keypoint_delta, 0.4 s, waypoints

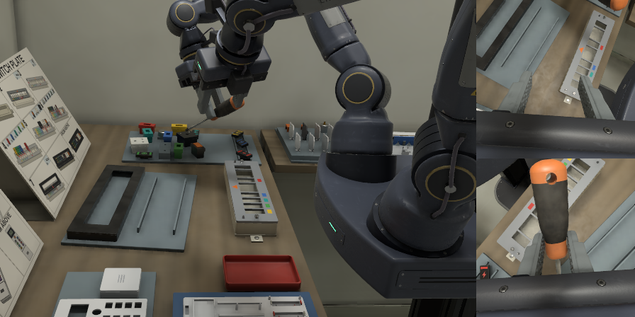R -26 338 1075, 40 85 -35, -66 0 -75, 27. L -13 243 828, -16 81 57, 90 -11 42, 55. Base. Camera 529, 3 38 92, 100 -7 0

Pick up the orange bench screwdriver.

R518489463440484411463484469 L485501522516491507505482534 B500500500
